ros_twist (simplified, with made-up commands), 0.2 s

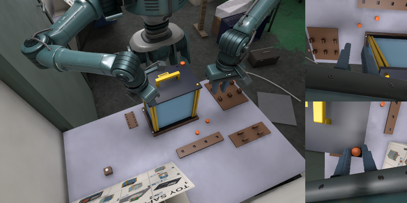R 428 -199 251, -9 24 -97, 94 35 0, 24. L 470 55 224, 0 1 -100, -17 -99 -1, 24. Base. Camera 797 -276 768, -57 13 -81, 35 93 -10

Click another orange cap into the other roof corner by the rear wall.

right_twist: {linear: {x: 0.000, y: 0.000, z: 0.011}, angular: {x: 0.00, y: 0.00, z: 0.00}}
right_gripper: {position: 0.032}
left_twist: {linear: {x: 0.003, y: -0.002, z: -0.008}, angular: {x: -0.01, y: 0.05, z: 0.00}}
left_gripper: {position: 0.024}
cmd_vel: {linear: {x: 0.000, y: 0.000}, angular: {z: 0.00}}
